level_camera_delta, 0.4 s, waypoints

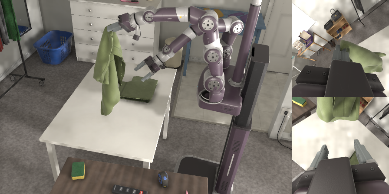R -4 940 1523, -75 64 -17, -51 -40 76, 75. L -159 596 1391, -88 43 18, 45 69 56, 4. Base. Camera 1264, 2 59 81, 100 -3 0

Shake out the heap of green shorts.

R495503491490503507495 L501500499501492500499
